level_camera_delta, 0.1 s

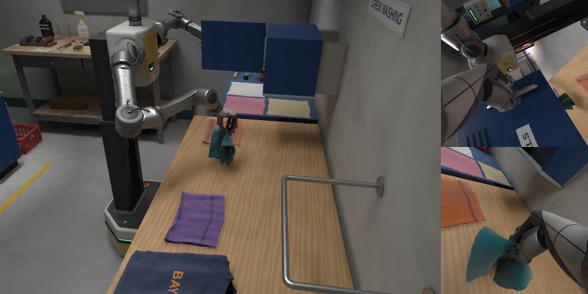R 37 760 1436, 3 100 2, 86 -3 50, 5, tips 16 33 135, 25 52 135, 10 56 138, -11 52 132. L -55 543 2017, 27 26 -93, 96 0 28, 0, tips 18 -46 133, 24 -54 135, 6 -49 133, -12 -51 131. Base. Camera 1749, 0 51 86, 100 -1 0

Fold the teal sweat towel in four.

R511501508499516500496t505539483i494481490m496485492r500499500 L498500501500500500501t515467482i496522489m500504497 B500500500
